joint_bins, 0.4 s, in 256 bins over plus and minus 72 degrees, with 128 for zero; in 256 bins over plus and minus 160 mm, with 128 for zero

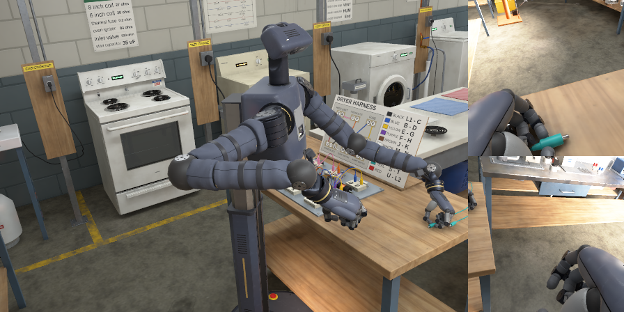R joints 98 121 -95 123 112 -60 -7, 318 -430 273, -6 34 -94, 98 17 0, 13, tips 17 27 107, 17 67 108, 7 43 74, -10 40 66, -21 40 59. L joints 40 13 -36 50 76 -60 -28, 594 55 -12, -32 -39 -86, -77 64 0, 3, tips 18 -33 106, 19 -58 107, 6 -44 74, -10 -41 66, -21 -39 59. Torso joints 820. Base. Camera 406 -1381 865, -34 86 -38, 94 34 -8

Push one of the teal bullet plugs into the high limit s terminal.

128 128 128 128 128 128 128 35 128 128 128 128 128 128 128 128 128 128 128 128 128 128 128 128 128 128 128 128 128 128 0 128 122 125 129 134 125 128 127 124 128 128 124 128 128 126 128 128 128 128
